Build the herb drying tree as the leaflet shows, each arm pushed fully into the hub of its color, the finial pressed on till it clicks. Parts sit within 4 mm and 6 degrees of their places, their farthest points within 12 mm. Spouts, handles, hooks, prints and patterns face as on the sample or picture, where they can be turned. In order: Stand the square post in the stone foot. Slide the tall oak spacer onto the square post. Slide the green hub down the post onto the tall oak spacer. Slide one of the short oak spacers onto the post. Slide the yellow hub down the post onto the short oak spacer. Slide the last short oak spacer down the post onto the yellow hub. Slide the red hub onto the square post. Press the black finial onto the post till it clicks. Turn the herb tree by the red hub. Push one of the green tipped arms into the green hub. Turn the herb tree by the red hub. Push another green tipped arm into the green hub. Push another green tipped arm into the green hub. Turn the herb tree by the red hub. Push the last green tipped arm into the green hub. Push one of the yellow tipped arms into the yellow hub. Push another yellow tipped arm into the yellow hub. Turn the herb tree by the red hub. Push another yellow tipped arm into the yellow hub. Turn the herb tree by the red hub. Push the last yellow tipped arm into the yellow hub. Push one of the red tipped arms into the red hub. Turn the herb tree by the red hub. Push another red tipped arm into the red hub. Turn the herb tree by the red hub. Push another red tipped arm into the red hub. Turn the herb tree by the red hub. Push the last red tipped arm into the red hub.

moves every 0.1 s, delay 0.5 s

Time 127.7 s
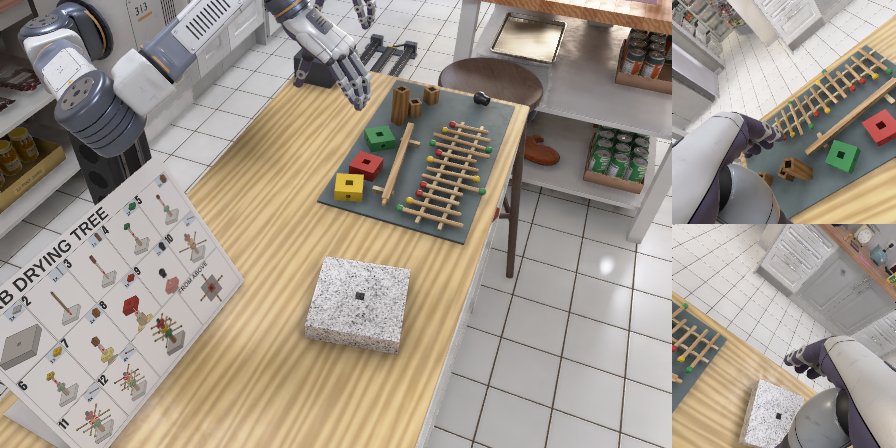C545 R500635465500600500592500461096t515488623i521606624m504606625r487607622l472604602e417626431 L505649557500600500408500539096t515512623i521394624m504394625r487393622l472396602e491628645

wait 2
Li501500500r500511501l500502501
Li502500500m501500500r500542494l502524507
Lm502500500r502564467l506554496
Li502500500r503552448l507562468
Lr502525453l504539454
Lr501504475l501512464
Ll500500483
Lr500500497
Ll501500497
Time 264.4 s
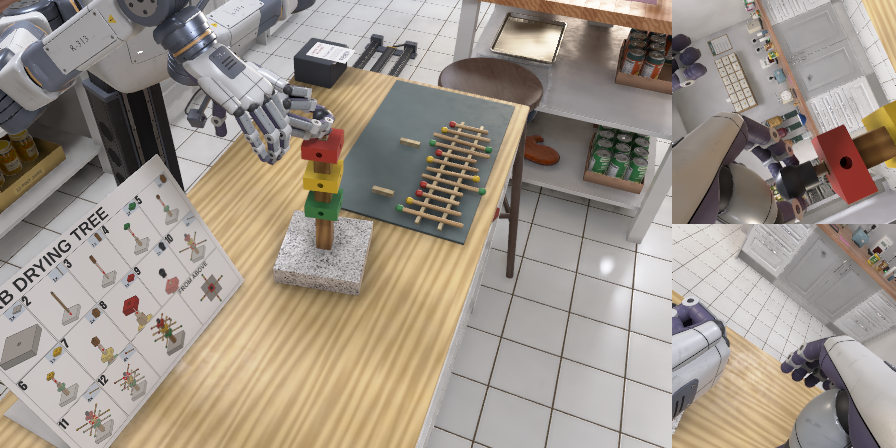C545 R471627419499600501591501458080t515499624i521595625m504594625r488595622l472594607e381622440 L496639448589535529469499595023t516474624i525435626m506436625r490457556l478458551e479620532

L500508500
L500510500
L501511500
L501513499
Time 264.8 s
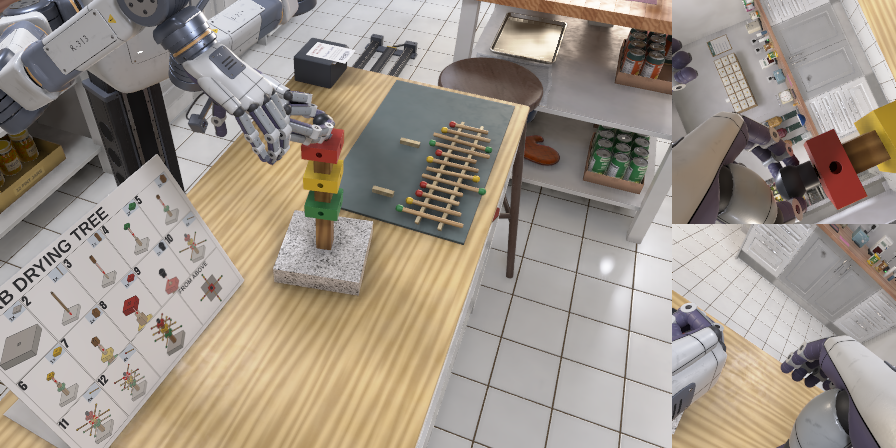C545 R471627419499600501591501458080t515499624i521595625m504594625r488595622l472594607e381622440 L496640448589534529469499595023t516474624i525435626m506436625r490457556l478458551e479621532

L501501499501500501500
Lt504469489i497517494m500513494
hold
hold
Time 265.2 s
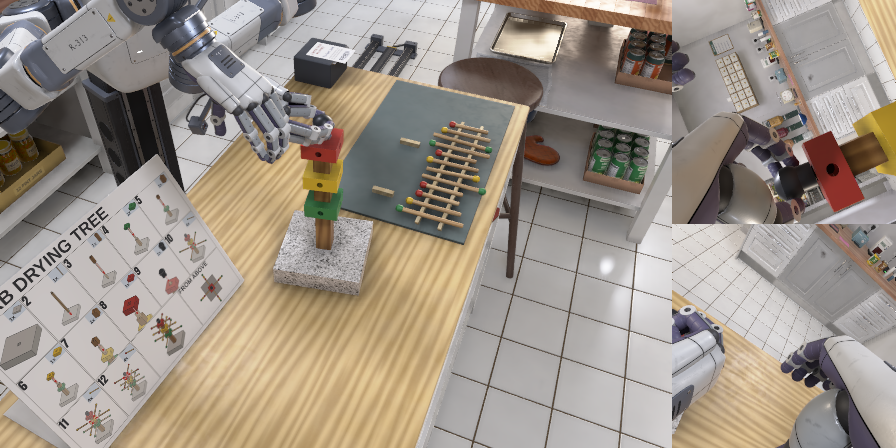C545 R471627420499600501591501458080t515499624i521595625m504594625r488595622l472594607e381622440 L496641448589534529469500595023t514474624i525435626m506436625r490457556l478458551e479622532

hold
hold
hold
Lt502479494i498512496m500508497
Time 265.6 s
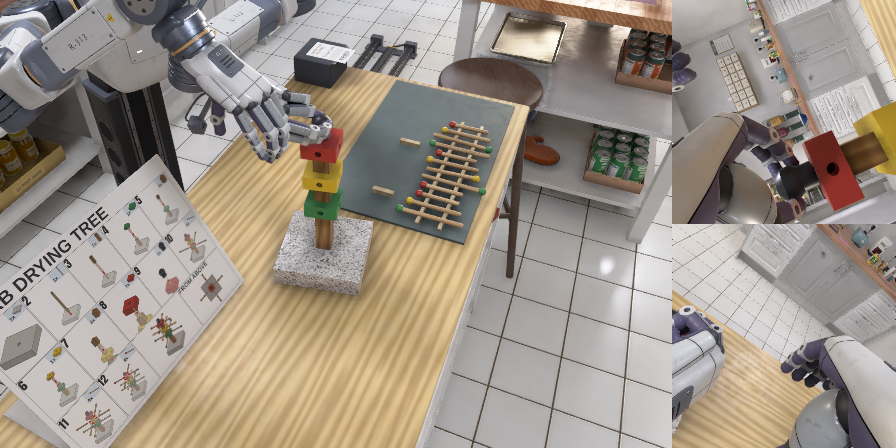C545 R471627419499600501591501458080t515499624i521595625m504594625r488595622l472594607e381622440 L496641448589534529469500595023t515474624i525435626m506436625r490457556l478458551e479622532

Lt500495499i499503499m500502499
Lt500502500i500498500m500499500
Lt500503500i500496500m500497500
Lt500506500i500492500m500493500r500501501l500500501
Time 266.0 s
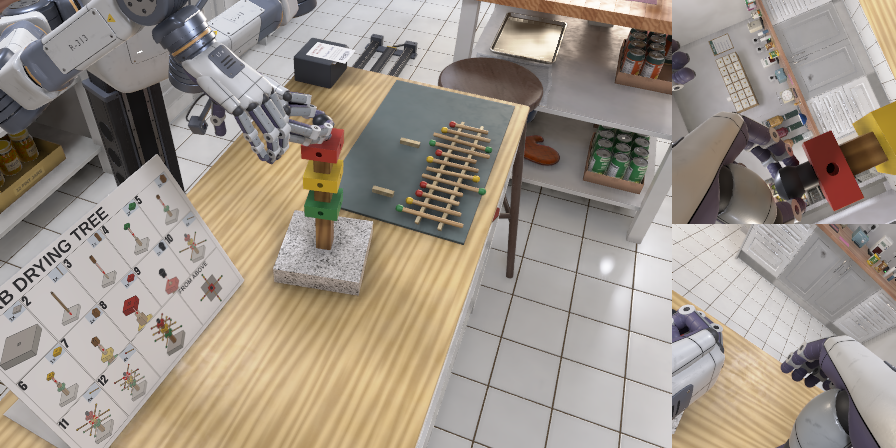C545 R471627419499600501591501458080t515499624i521595625m504594625r488595622l472594607e381622440 L496641448589534529469500595023t515474624i525435626m506436624r490457556l478458551e479622532

Lt501512500i499486499m501485500r500502503l501502503
Lt501509500i499490499m501486500r500503505l501502505
Lt500504500m500493501r500502506l500501503
Li499500500r500500504l500501502
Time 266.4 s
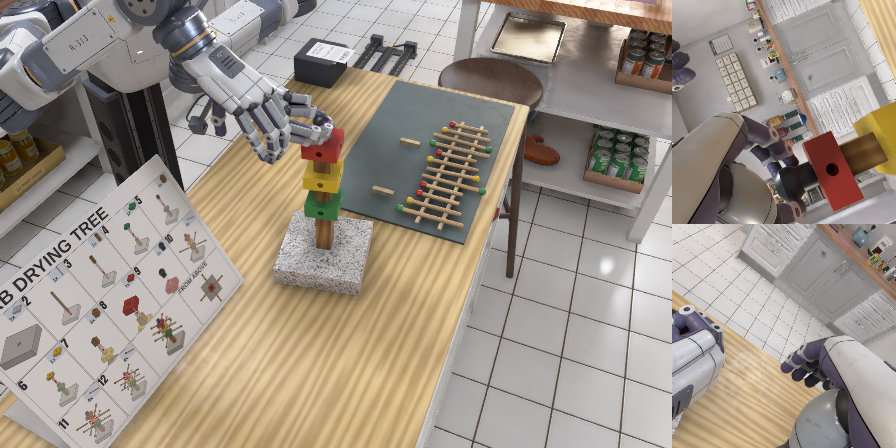C545 R471627419499600501591501458080t515499624i521595625m504594625r488595622l472594607e381622440 L496641448589534529469499595028t514477624i525433626m506434625r490457556l478458551e479622532

Lt500499500m500502500r500500504l500500502
Lt500499500r500500502
Lr500500502
Lr500500502l500500502
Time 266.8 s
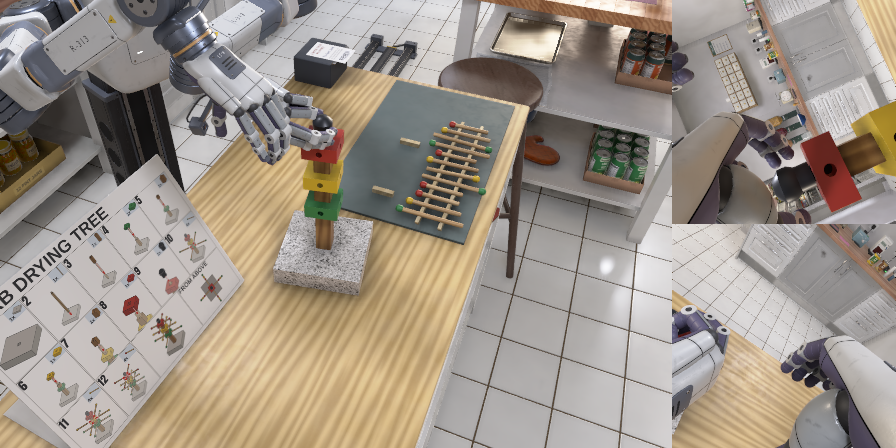C545 R471627419499600501591501458080t515499624i521595625m504594625r488595622l472594607e381622440 L496641448589534529469499595051t515486624i524421625m506420625r490460561l479460555e479622532

hold
L500499500
L499498500l501500501
R501499501t500502500i500498500r500497500l500499501 L498495499
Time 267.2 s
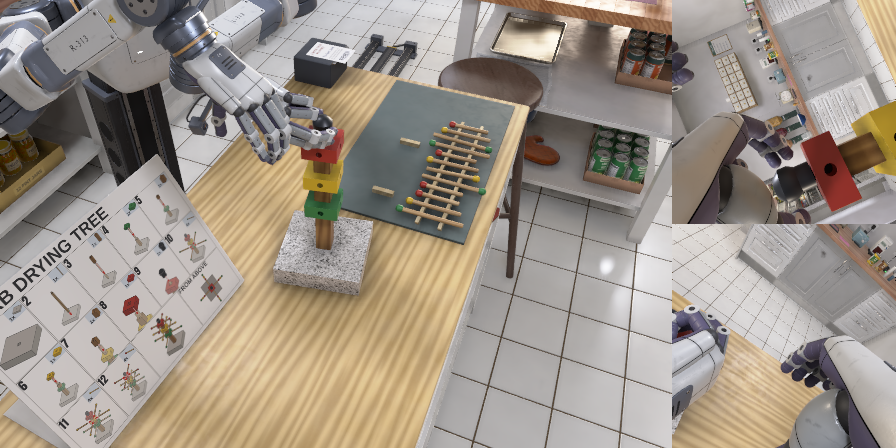C545 R471627419499600501591501458080t515499624i521595625m504594625r488595622l472594607e381622440 L496641448589534529469499595048t515485624i523421625m506422625r490460565l478460558e479622532

R505497503500499500500t500508501i499495501m500498500 L496488498
R512493506t500502500i500498500m500499500 L495482499
R521487512500498500500t500509501i500495501m500497500 L496477501500500501500
R529481516500497500500t500499500i500501500m499500500 L501479505500502503500t500492500i500508500m500508500
R538476521500495500500t500506500i500497500m500498500 L512485511500504506500t500488500i500512500m500511500
R542475523499495500500t500496499i500501499 L525495519500505509500t500489500i500512500m500511500
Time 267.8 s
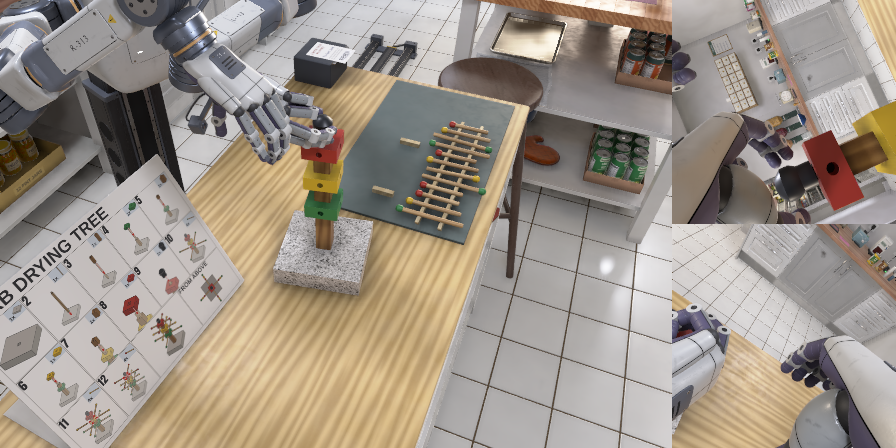C545 R472627419499600501591501458080t515499624i521594625m504594625r488594622l472594607e381622440 L495641448589534529469499595048t515485624i523421625m506422625r490460566l479460559e479622532

R542478525499495500500 L538506527501507512500t500490500i500511500m500511500e545502536
R537484526499495499500i500502500 L545512532501508514500t500497500i500505500m500504500e551507546
R527497526500495499500 L548515535501509515500t500497500i500504500m500505500
R517512526500495499500 L547517534500509516500t500501500i500501500m500501500
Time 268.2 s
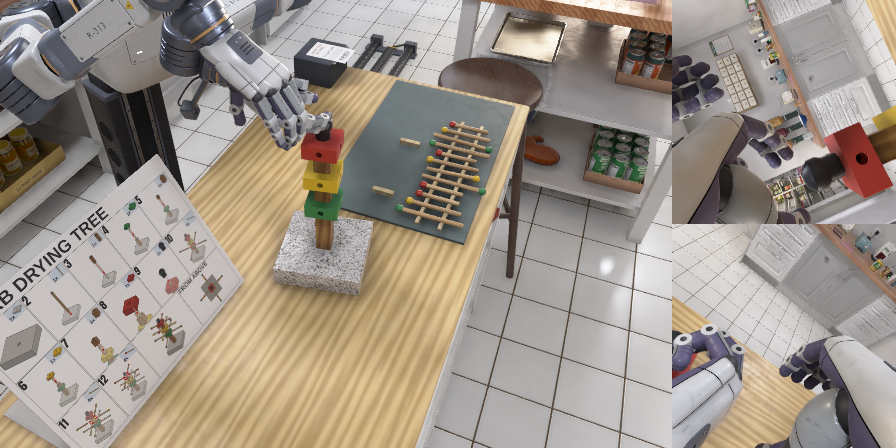C545 R480621424499600501592501461071t515506625i521590626m504592625r488592622l472593608e393616447 L494632448589537528471498596041t515481624i523425625m506425625r490460566l479460559e480617534

R505529526500495500500 L546519532500509515500t501493498i500504499m500503499r500500499
R498540526500495500500e485530478 L545523530501509515500t500499500i500501500m499500500r499500500
R495544524500495500500e482531478 L542529528501509515500t501493498i500504499m500503499r500500499l500500499
R495542522500496500500 L538535526501509516500t499502501i500499501m500500501l500501500
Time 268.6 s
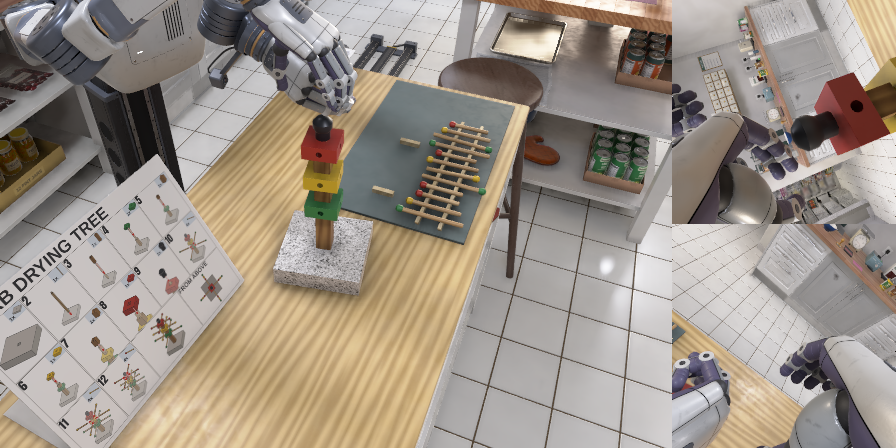C545 R496613434499600500595501468073t515503624i521591625m504591625r488592622l472593608e407609458 L509635459584551520481493598019t515471624i523437625m506436625r490460566l479460559e499620550

R496536517500497500500 L534541524501509515500t500498500i500501500m500501500
R498531510 L532544522500509515500t499503501i500498500m500499500r500500501e512526534
R499527504501499500500 L532547521500509515500t500500501i500499500m500499500e509523532
R499524501 L532547521500509515500e506523526
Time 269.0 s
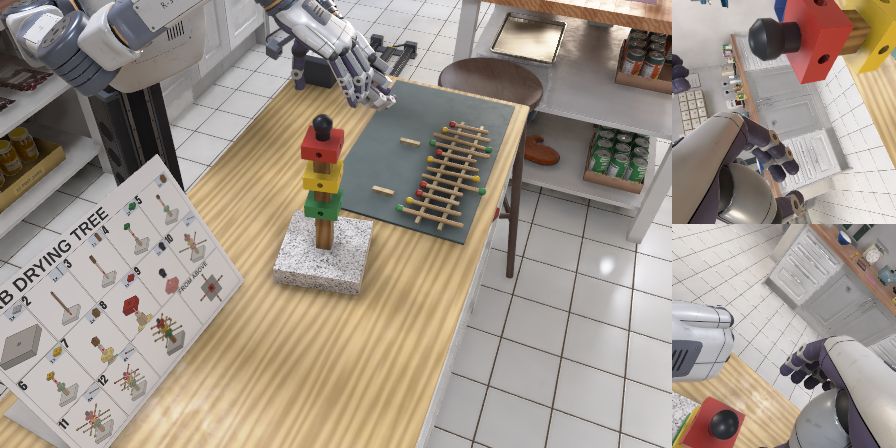C545 R499623443500600500597500474074t515503624i521591625m504591625r488592622l472593608e405616453 L525642470575565511494490599013t516468623i523440625m506439625r490460566l479460559e510626565

R499522500 L531548521501509515500
R500520500t500506500i500495500m500495500r500495500l500491501 L531548521501509515500
R500516500 L532548521501509515500
R500511499t500506500m500495500r500495500l500492501 L532548521500509515500
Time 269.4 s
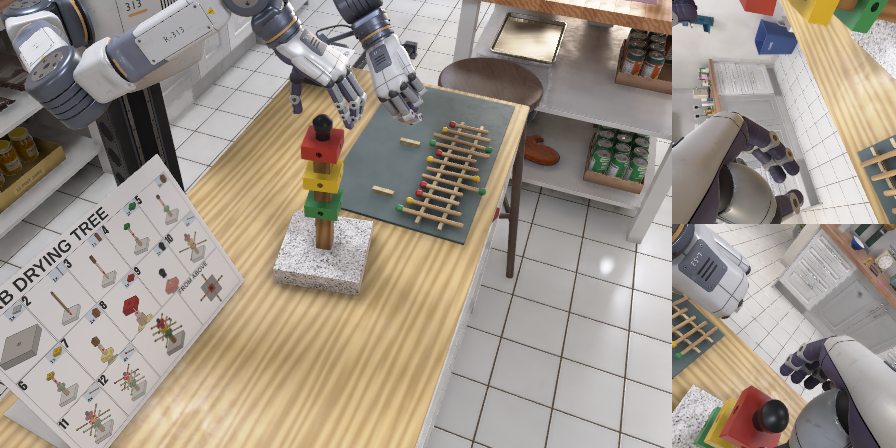C545 R497639450500600499598500478074t515503624i521591625m504591625r488592622l472593608e399628447 L540660480559581502510490599013t515468624i523440625m506439625r490460566l479461559e517638583

R500505499t500505500i500495500m500495500r500495500l500494500 L531547520500509515500
R500503500t500505500i500495500m500495500r500495500l500494500 L528546519501509514500
Rt500505500i500495500m500495500r500495500l500495500 L523541515501508511500
Rt500499500i500495500m500495500r500495500l500494500 L518534511500505508500
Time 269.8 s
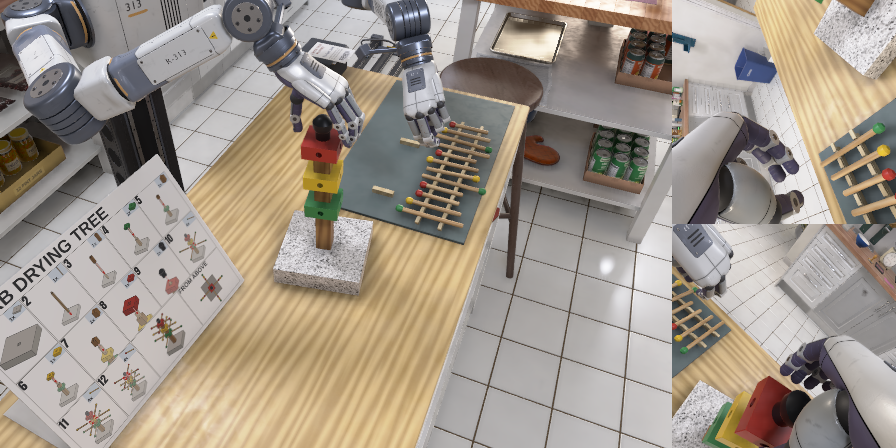C545 R497647451500600500598500478069t515505624i521589626m504589625r488589622l473588609e398633446 L551680488541591497524492597014t515468625i524439625m506438625r490460566l479461559e518648589

R500500500t500501500i500499500m500499500r500494500l500499500 L511523506500503504500
Rt500516498i500494499m500497499r500499500l500502500 L505514503
R500500500500499500500t502531495i500488498m500494498r500498500 L501506501
R500500500500498500500t502538492i499483498m500491498r500497500
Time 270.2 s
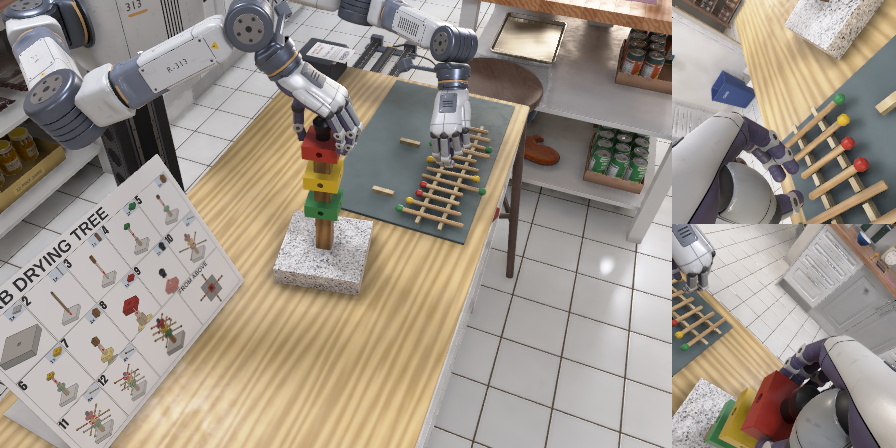C545 R497649451500600500598500478058t515511624i521583625m504583626r488583622l472579609e398633446 L562698496521598494537498593014t515468625i524439625m506438625r490460566l479461559e516655583

R500499500500494500500t502534492
R500499500500488500500t502535491i500480497m500488498r500495499l500498500
R500499500500481500500i500479497
R499500500500475500500t501534492i500478497
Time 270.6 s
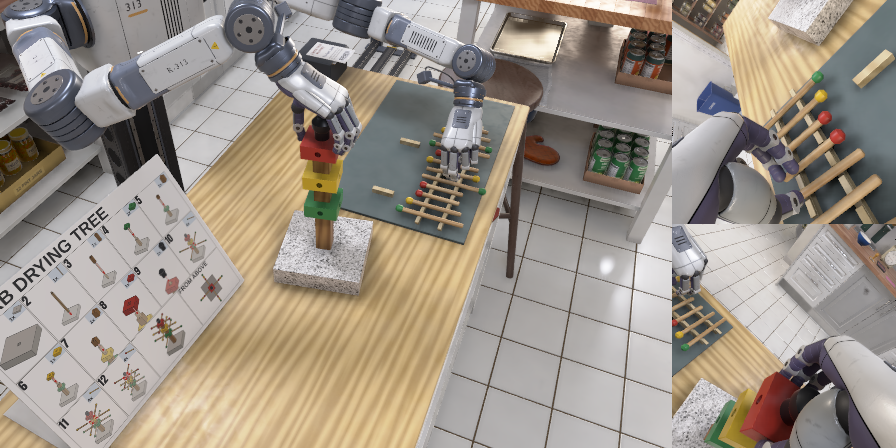C545 R497649450500600500598500478055t515511624i521582625m504581625r488581622l472578609e398633446 L566707498516599493540500591014t515468625i524439625m506438625r490460566l479461559e514657579

R498499500500472499500t500534491
R498499500500470499500
R498500501500469499500t493534491r501496500
R498499501500468500500t488533491i502476496
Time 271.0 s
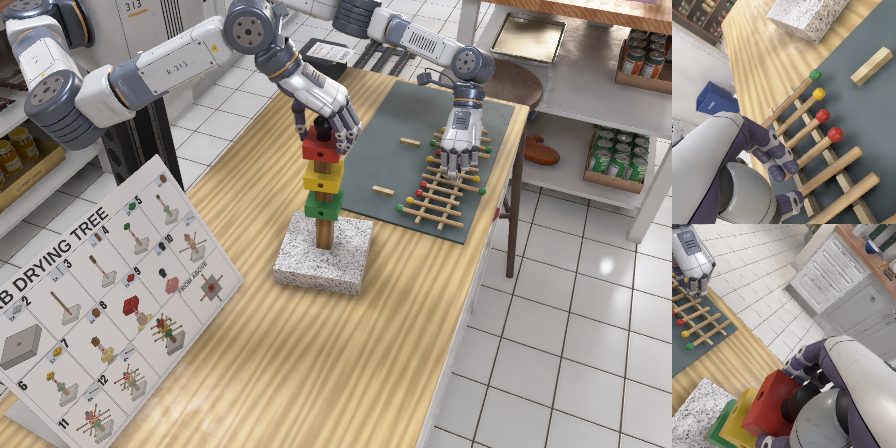C545 R497649450500600500599500490053t517514624i521583625m504581625r487582622l472578609e398634446 L566707498516599494540499592014t515468625i524439625m506438625r490460566l479461559e514657579

R498499500499468500500
R498500499499470499500t485534491
R498500499500473499500t484534490r500497500
R499499499500480499500
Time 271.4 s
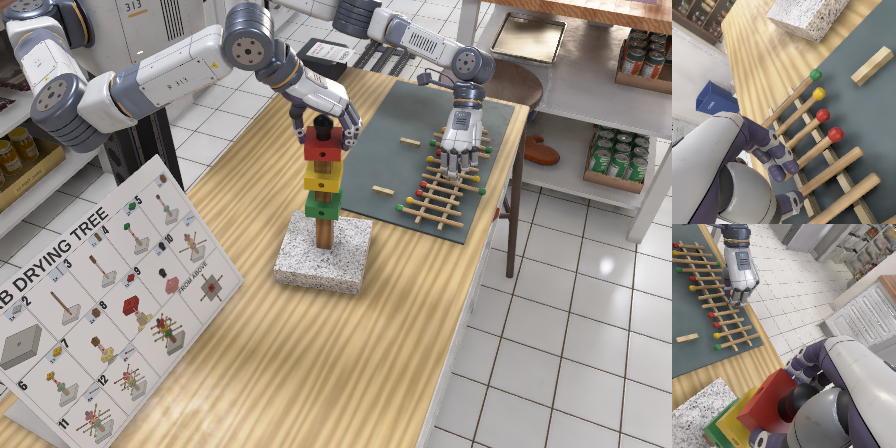C545 R496649450500600500596500526051t525515624i519584625m503579626r487578621l472577609e401636447 L566707498516599494540499592014t515468625i524439625m506438625r490460566l479461559e514657579

R499500500500490500500
R500500500500501500500t490535490i501479497r501496499e497497498
R500499501500509500500
R500499501500513499500
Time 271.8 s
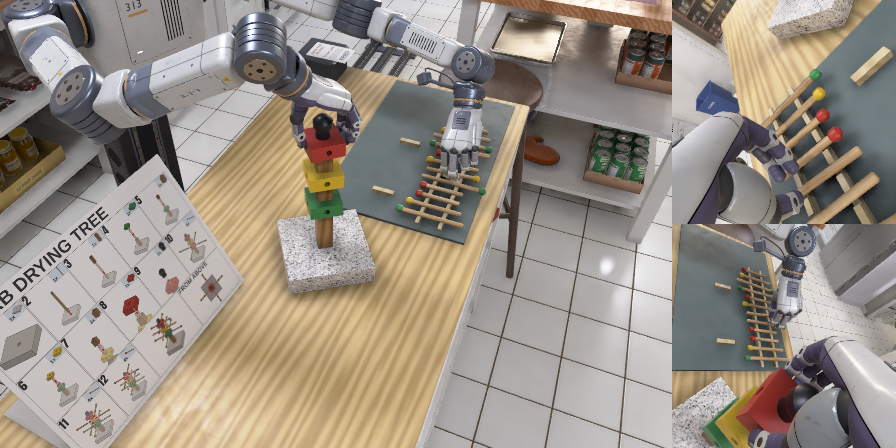C545 R496649450500600500579500562052t521514624i520583625m503579626r488578621l472577609e408633452 L566707498516599494540499592014t515468625i524439625m506438625r490460566l479461559e514657579

R500500500500512499500t496535491m501490497r500495500
R501500500500509499500t500535491i501481497r500495500
hold
R500499500t504535492i500482497r499494499
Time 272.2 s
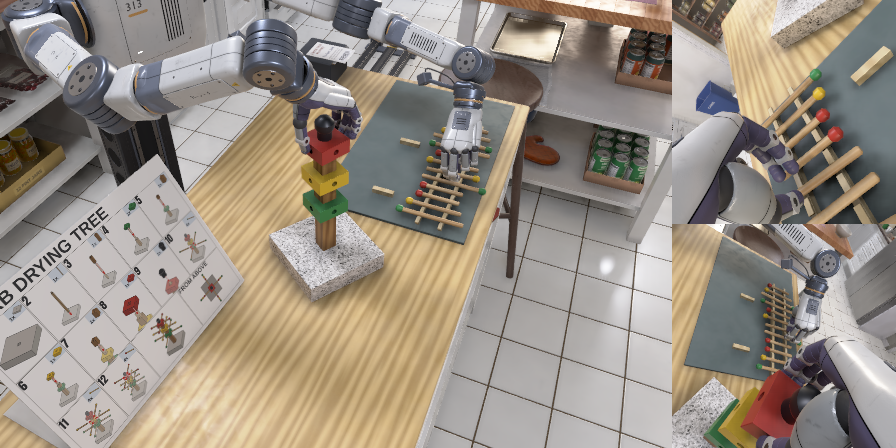C545 R495649450499600500573501568053t514513624i520582625m504579626r488581622l472577609e408632453 L566707498516599494540499592014t515468625i524439625m506438625r490460566l479461559e514657579

hold
Rt506535492r499494499
hold
Rt507535492
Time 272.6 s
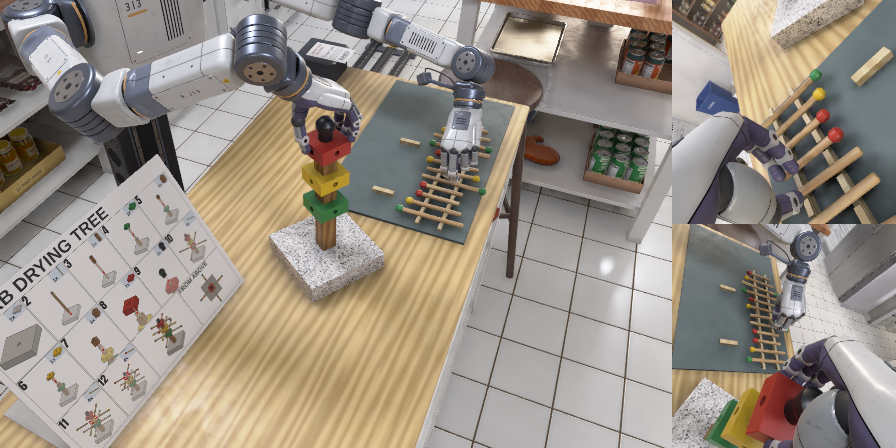C545 R496649450500600500582500557053t508513623i521581625m505580626r489583622l472577609e405634450 L566707498516599494540499592014t515468625i524439625m506438625r490460566l479461559e514657579

hold
hold
Rt505536491i499482497
hold
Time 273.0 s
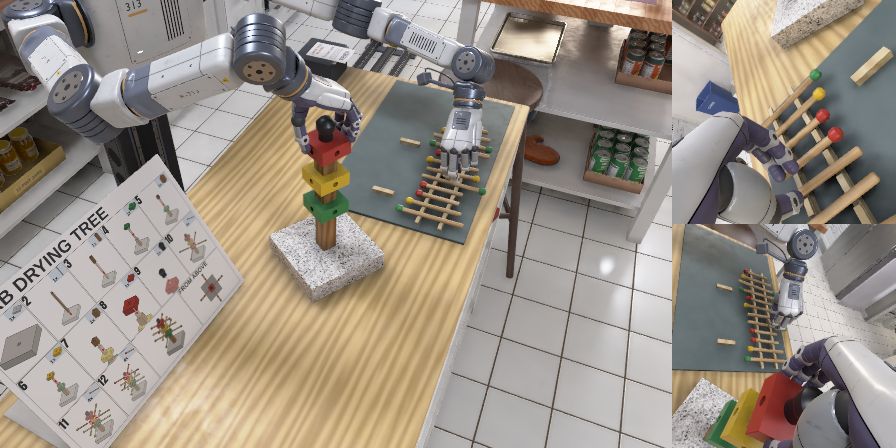C545 R496649450500600500583500556053t509513624i522581625m505580626r488583621l472577609e405634450 L566707498516599494540499592014t515468625i524439625m506438625r490460566l479461559e514657579

L499501501
Rt505536491 L498503501
L496507502
L495510502
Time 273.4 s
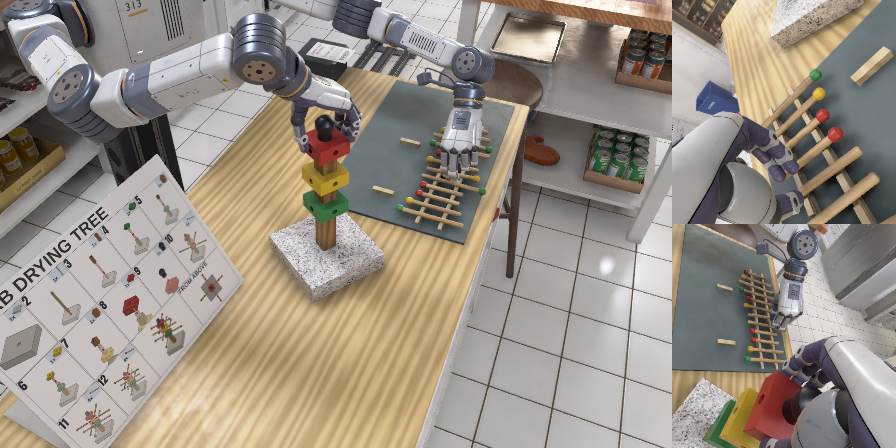C545 R496649450500600500583500556053t512513624i522581625m505580625r488582621l472577609e405634450 L566707498516599494540499592014t515468625i524439625m506438625r490460566l479461559e514657579

L496513503
L497514502
L498513501
L499509500
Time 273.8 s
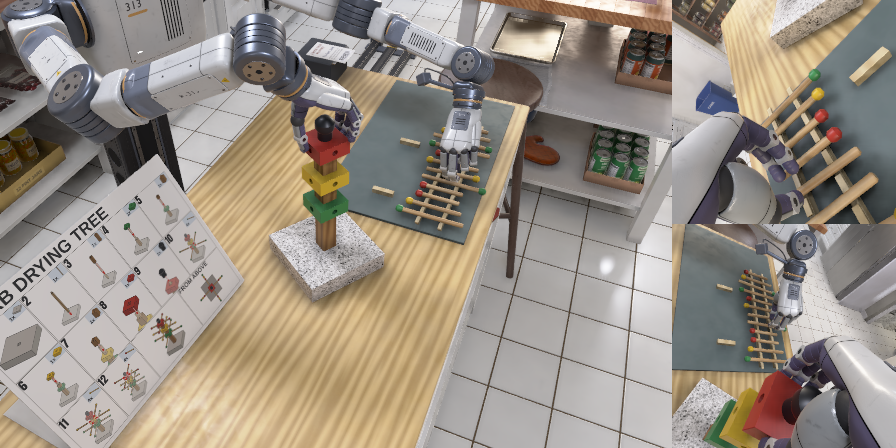C545 R496649450501600500583500556053t514513624i521581625m505580625r488582621l472577609e405634450 L566708498516599494540499592014t515468625i524439625m506438625r490460566l479461559e514658580

hold
Rt504536491i500480497
L500502500500500501500t500496500i500503500m500501501
Lt500493500i500505500m500503501
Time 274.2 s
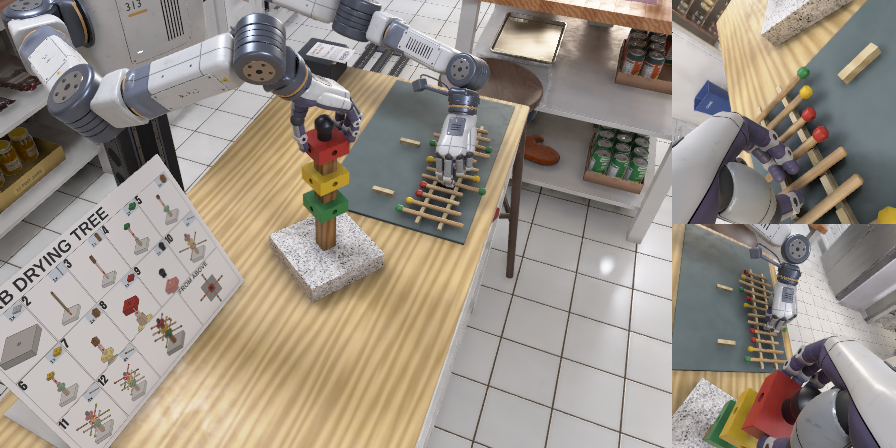C545 R496649450500600500583500556053t514513624i521581625m505580625r488582621l472577609e405634450 L564713499516599494540499592014t515468625i524439625m506438625r490460566l479461559e514661582

Li500505500m500503501
Lt500494500i500506500m500504501
Lt500495498i500502499m500501499
Lt501486494i499506497m500504497r500500498l500499499
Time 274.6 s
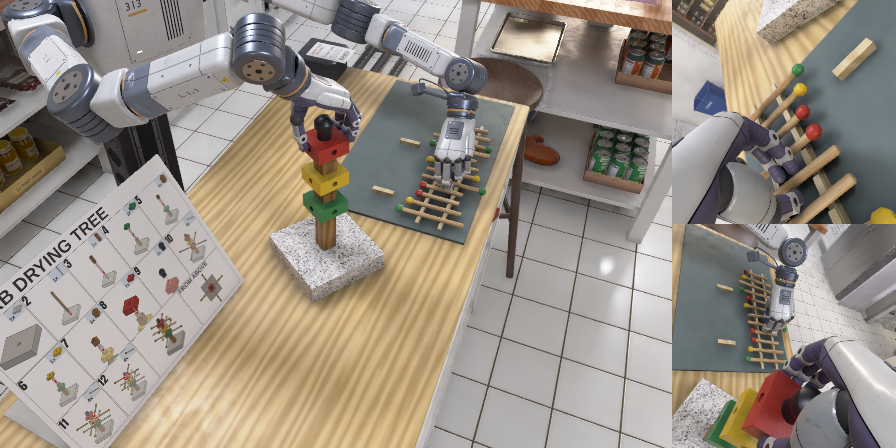C545 R496649450501600500583500556053t515513624i521581625m505580625r488582621l472577609e405634450 L564714499516598493540500592013t515468625i524439625m506439625r490460566l479461559e514661581

Lt502477490i498510495m500508495r500500497l501500497
Lt503474489i497513495m500510495
Lr500500497l501499497
Lm499510495r500500497l501500497
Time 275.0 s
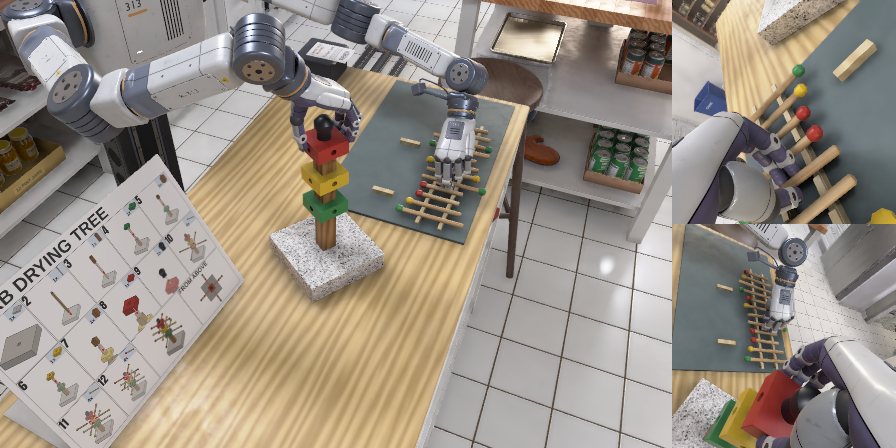C545 R495649450501600500583500556053t515513624i521581625m505580625r488581621l472577609e405634450 L564714499515599493540500592006t515464626i524443626m506443626r490460566l479461559e513661581

hold
L497502502r500500497l500500498
L493502504
L492502504
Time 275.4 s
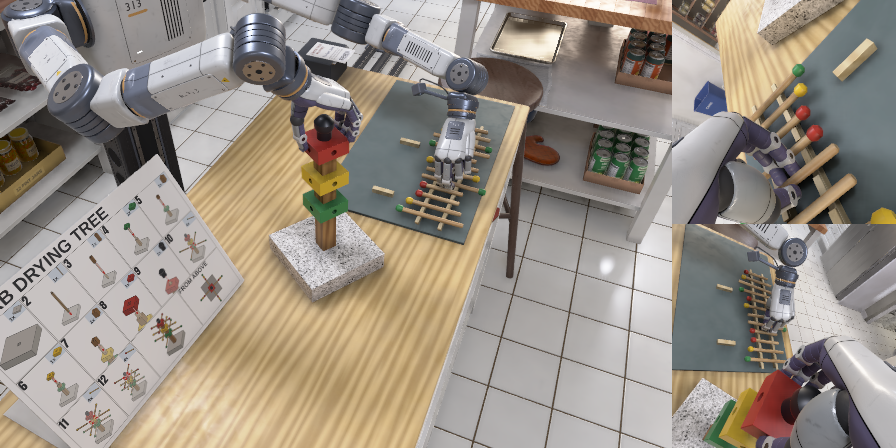C545 R496649450501600500583500556053t515513624i521581625m505580625r488581621l472577609e405634450 L564714499515599493540500592003t515462624i524443625m507443624r490460564l479461557e513661581

Lt503478491i498512495m500509496r500500498l500500499e502499508
Lt501490496i499505498m500504498r500500499
R500500500 Lt500501500i500499500m500499500r500500501l500500501
Lt500502500i500497500m499497500l500500501
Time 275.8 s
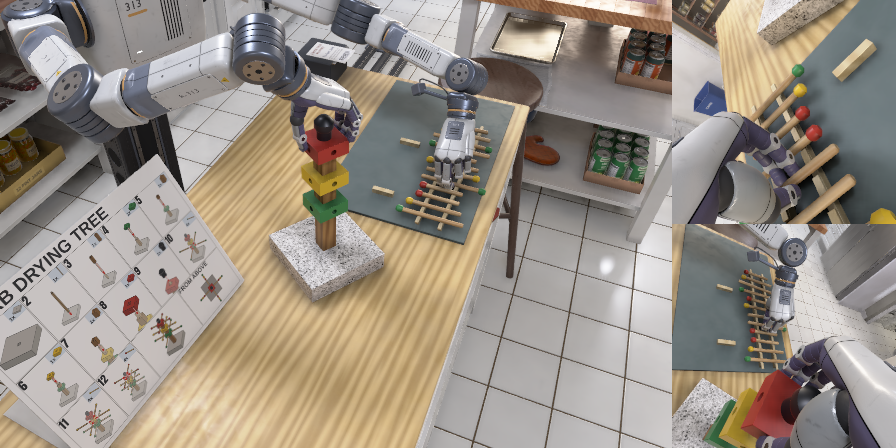C545 R496649450501600500583500556053t515513624i521581625m505580625r488581621l472577609e405634450 L563714500515599493540500592003t515462624i524443626m506443624r491460560l479461554e514662583

Lt500504500i500495500m500496500r500500501
hold
hold
Lm500497501
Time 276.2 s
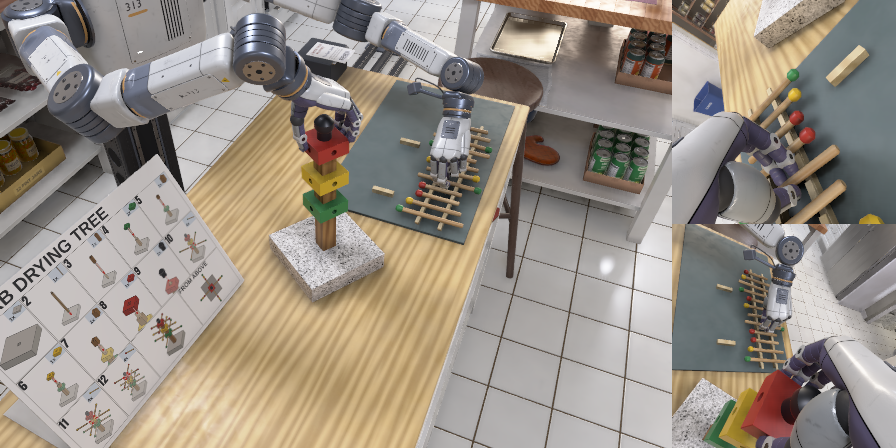C545 R496649450501600500583500556053t515513624i521581625m505580625r488581621l472577609e405634450 L562714500515599493540500592004t515462624i524443625m507443624r491460558l479461553e514662585

Li501497501
Lm500496501
hold
L502501498i500497501
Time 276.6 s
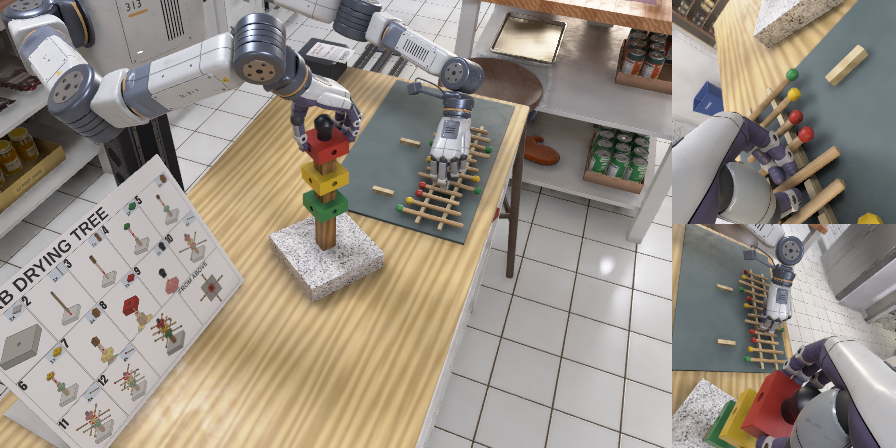C545 R496649450500600500583500556053t515513624i521581625m505580625r488581621l472577609e405634450 L562714501515599493540500592011t514466624i523440625m506440624r491460560l479461554e514662586

L507501495m500496501
L507501495
Li500501500
Lm500497502
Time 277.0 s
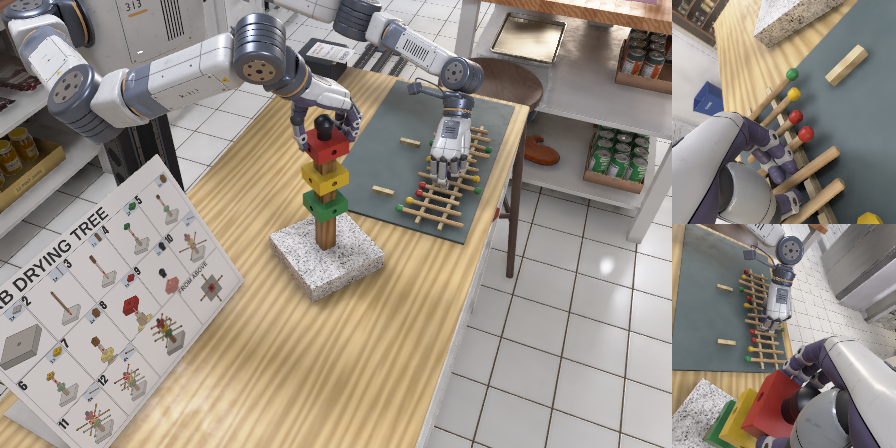C545 R496649450500600500583500556053t515513624i521581625m505580625r488581621l472577609e405634450 L562714501515599493540500592012t515467624i523439625m506440624r491460560l479461554e514662586

Lt500498500i500505499m500497502r500500504l500500504
Lt500495500i500508499m500502501r499500506l500500506
Lm500504500
Rm499490497r499496500l502500500 Lt500496500i500506500
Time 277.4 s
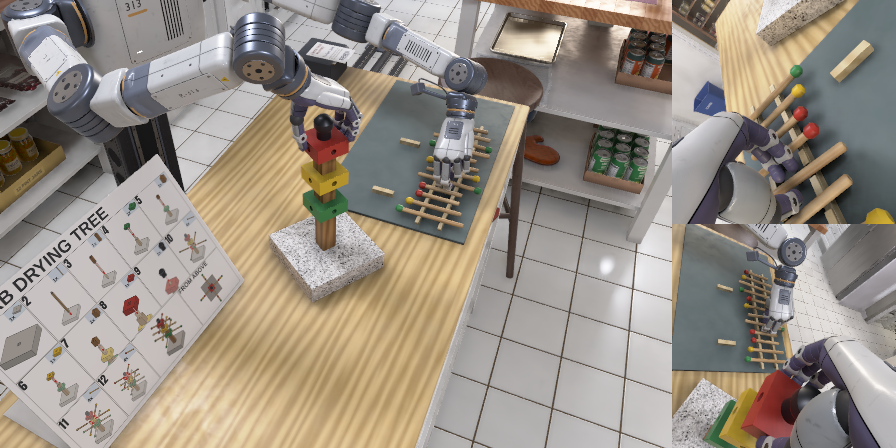C545 R495649450501600500583500556053t515513624i521581625m505580625r488581621l472577609e405634450 L564714499515599493540500592014t515467624i523436626m506438624r491460560l479461554e514661582

Lt500501500i500500499m500504501
Lm500503501
Li500499499m500501500
L501502500t501489497i499506499m500501499l501500499
